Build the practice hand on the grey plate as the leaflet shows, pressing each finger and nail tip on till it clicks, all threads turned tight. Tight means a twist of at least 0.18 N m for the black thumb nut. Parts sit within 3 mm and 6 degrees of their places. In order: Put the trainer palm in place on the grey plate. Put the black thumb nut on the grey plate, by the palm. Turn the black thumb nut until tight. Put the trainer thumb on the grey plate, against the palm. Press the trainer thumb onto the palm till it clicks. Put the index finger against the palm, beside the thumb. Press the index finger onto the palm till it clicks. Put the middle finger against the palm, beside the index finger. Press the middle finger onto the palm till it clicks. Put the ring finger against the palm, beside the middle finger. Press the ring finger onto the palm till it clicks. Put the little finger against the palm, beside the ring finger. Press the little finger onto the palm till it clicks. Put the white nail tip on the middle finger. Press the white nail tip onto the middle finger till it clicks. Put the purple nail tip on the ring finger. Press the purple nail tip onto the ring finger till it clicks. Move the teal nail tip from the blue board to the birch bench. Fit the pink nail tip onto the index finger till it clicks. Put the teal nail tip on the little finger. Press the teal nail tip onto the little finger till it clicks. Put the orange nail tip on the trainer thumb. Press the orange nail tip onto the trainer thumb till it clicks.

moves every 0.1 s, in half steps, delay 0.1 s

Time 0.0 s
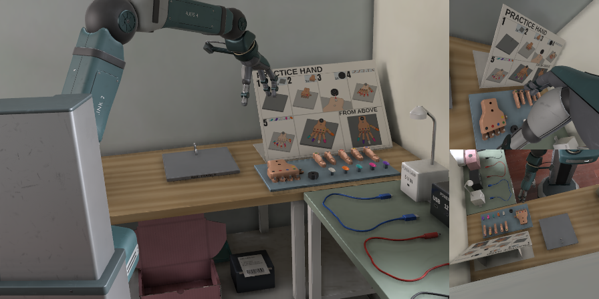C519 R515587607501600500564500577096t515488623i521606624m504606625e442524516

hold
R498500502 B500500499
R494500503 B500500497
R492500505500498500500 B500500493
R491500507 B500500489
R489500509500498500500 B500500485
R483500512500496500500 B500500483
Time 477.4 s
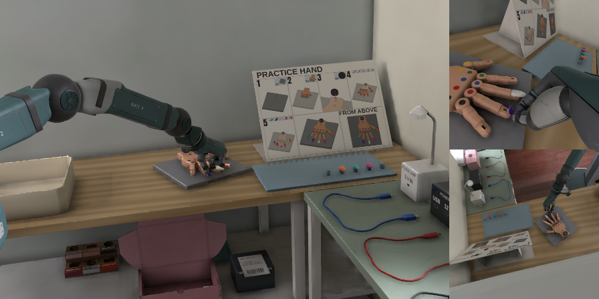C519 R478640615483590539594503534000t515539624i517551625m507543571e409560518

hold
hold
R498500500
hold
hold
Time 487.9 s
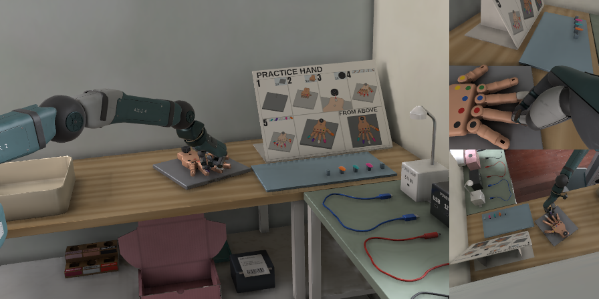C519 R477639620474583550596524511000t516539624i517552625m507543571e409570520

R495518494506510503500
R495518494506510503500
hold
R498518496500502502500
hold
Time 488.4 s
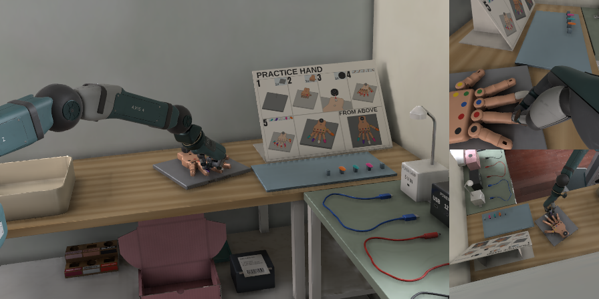C519 R477639619476579556597525506000t516539624i517552626m507543571e408565520

hold
R498516498494496501500
R498516500490490499500
R498516500488488499500
R496516500488490499500
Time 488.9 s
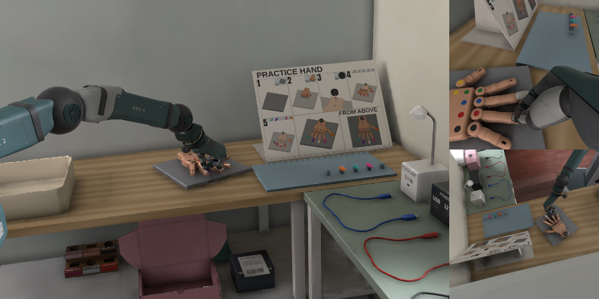C519 R477639620474582552597524509000t516539624i517552626m507543571e409568520

R496516500490490499500
R496516498492492499500
hold
R496518498496498500500
hold
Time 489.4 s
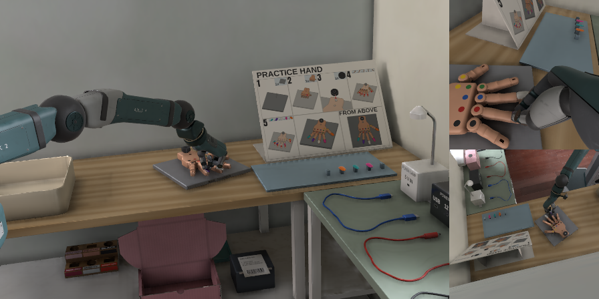C519 R477639620473584547596523513000t516540624i517552626m507543571e409572521

hold
R496518498498498500500
R496518498500498498500
R498518498500498498500
R498518498500498498500
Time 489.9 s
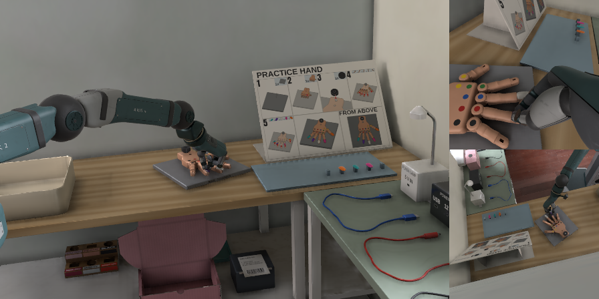C519 R477639620474584547597522515000t516540624i517552626m507543571e409571520

R498518498502498496500
R498518498502496496500
R500518498502496496500
R500518500504498496500
hold
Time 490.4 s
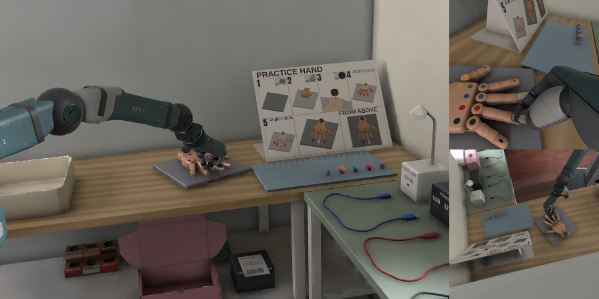C519 R477639620477584549597517517000t516539624i517551625m507543571e408567520

hold
hold
R500518498
hold
hold
R500518496
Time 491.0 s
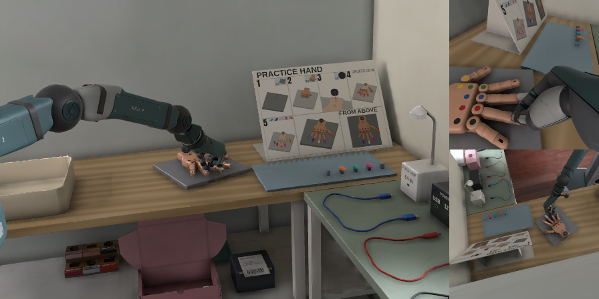C519 R477639620477584550597516517000t516539625i517551625m507543571e408566520

R500520496
hold
R500520496
hold
hold
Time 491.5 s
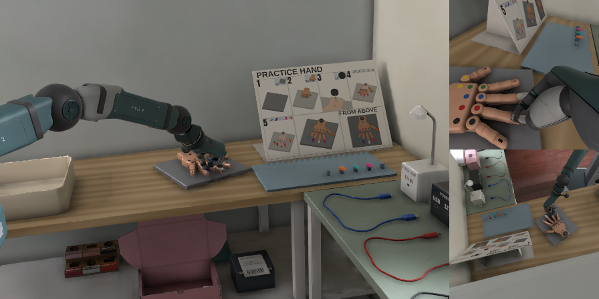C519 R477640619477584550597516517000t517539625i517551625m507543571e408565520

R502520498
hold
hold
R500516498
R500514498
R500510500
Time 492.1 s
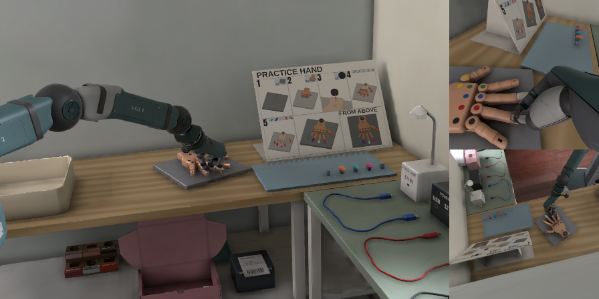C519 R477640619477584550597516517000t517539625i517551625m507543571e408565520

R500506500
R500502500
R500500500
R500498500
R500498500
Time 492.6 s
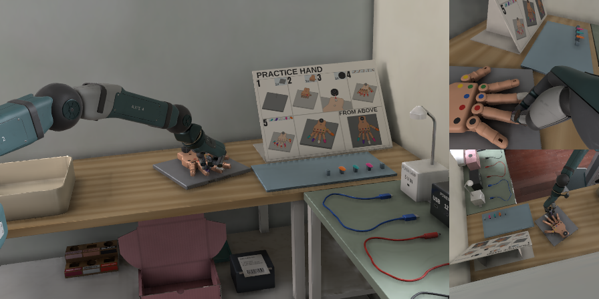C519 R477639619477584549597517517000t516539625i517552626m507543571e408565520

R500498500
hold
hold
R502498498
hold
R502496496
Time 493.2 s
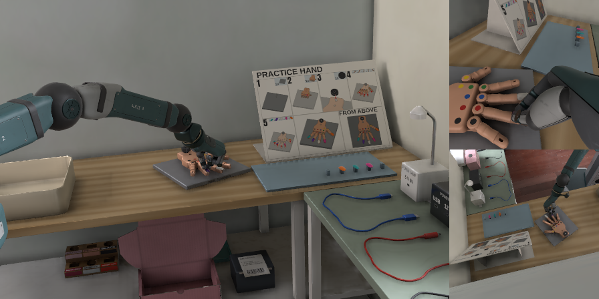C519 R477639619477584549597517517000t515539624i517552625m507543571e408564520

hold
R502498496
R502500496
R502498496
hold
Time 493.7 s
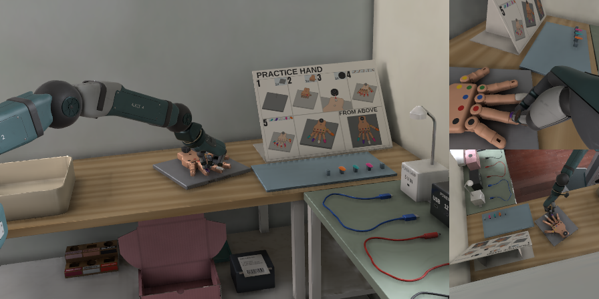C519 R477638619477584549597517517000t515539624i517552625m507543571e408563519

hold
R500500500500498500500
hold
R500500500500500500500
R500500500500500500500
R498500500501496494500
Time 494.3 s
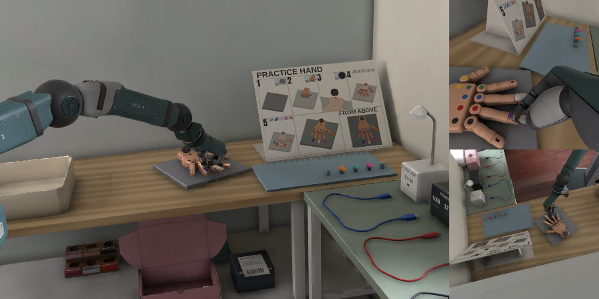C519 R477638618477584549597516517000t515539624i517552625m507543571e408563519

R496500502503490488500
R496500504503488484500
R496502504503488486500
R496504502503492490500
hold
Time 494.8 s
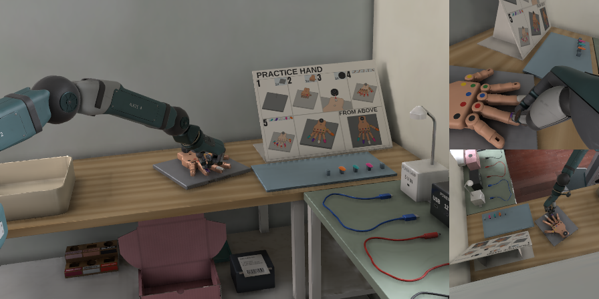C519 R476639619482585549597506526000t515540624i517552625m507543571e408560519

R498502500
R500504500
R498504500
R498504498
R498506498
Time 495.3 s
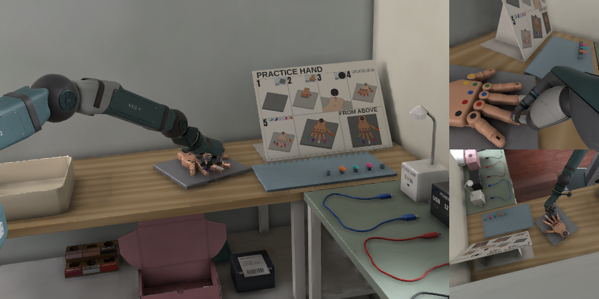C519 R476639619483585550596505526000t515540624i517552625m507543571e407560519

hold
hold
R498506500504498496500
R498506498505496492500
R496506498507496489500
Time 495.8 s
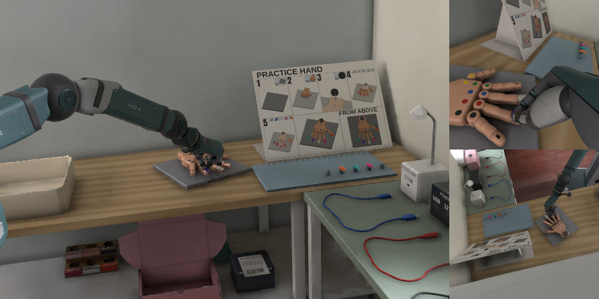C519 R476639619484585551596502527000t515540624i517552626m507543571e407559519

R496506498507494487500
R496506498507494487500
R496506500505494488500
R498508500
R498510500
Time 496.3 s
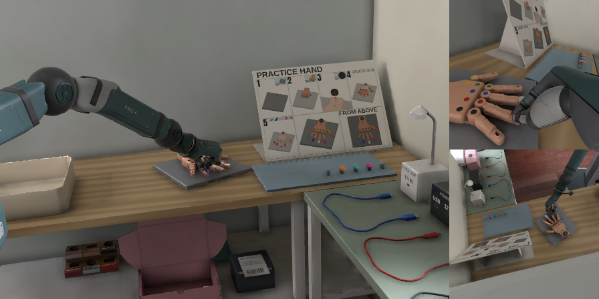C519 R475639619491583555595490531000t515540624i517552626m507543571e407556519

R498512500500500500500
R498512500
R498514500
hold
hold
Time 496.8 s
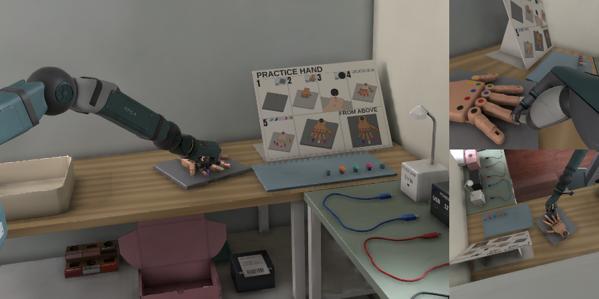C519 R475639619491583555594489531000t515540624i517552626m507543571e407556519

R500516500
hold
R498518500
R498518500
R498520500
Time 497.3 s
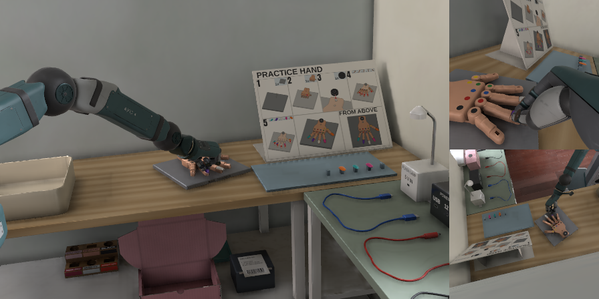C519 R475640619491583556594489531000t516540624i517552626m507543571e407557519

hold
hold
R498518498500500500500
R498520498502498496500
R498520498501498494500
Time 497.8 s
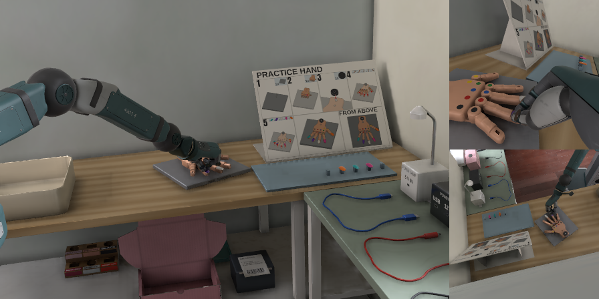C519 R475640619492582556594488531000t516540624i517552626m507543571e407557519

R496520498500498496500
R498522498
hold
R498524500
hold
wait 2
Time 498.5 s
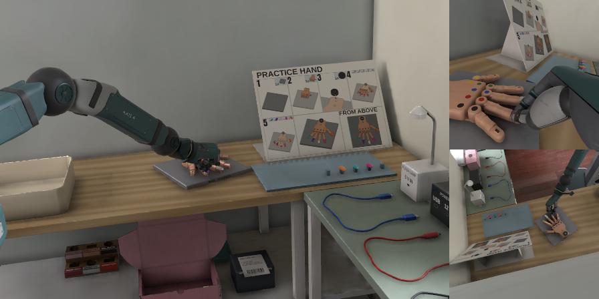C519 R475640619494581558593484532000t516540624i517552626m507543571e407557519

hold
R500516500
R500506500496500502500
R502496498494500503500
R502486496494500505500
R505474488495502506500
R506464481495506510500
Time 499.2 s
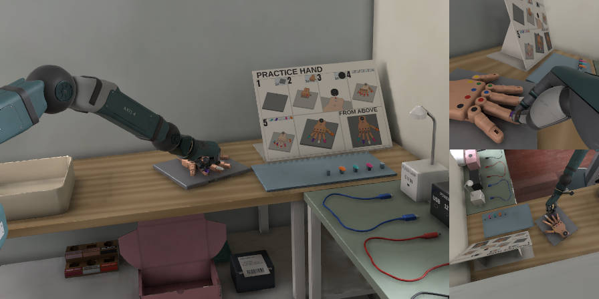C519 R475638618492583555594488532000t515540624i517552626m507543571e406554518

R510460473493508511500
R509462469493508511500
R506474477
hold
R500500498
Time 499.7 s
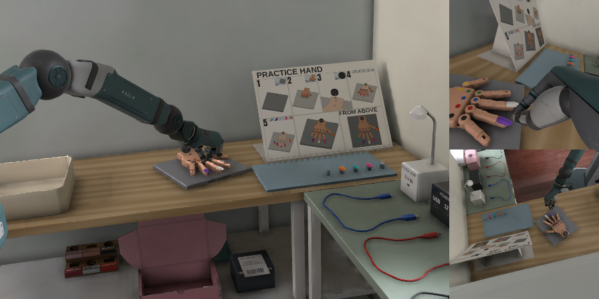C519 R477631612489585552596496528000t515540624i517552626m507543571e406547515

hold
hold
Rt500497501i500505502
Rt499480503i498518503m500500501
Rt499469503i497539502m500500502
Rt501462500i499547497
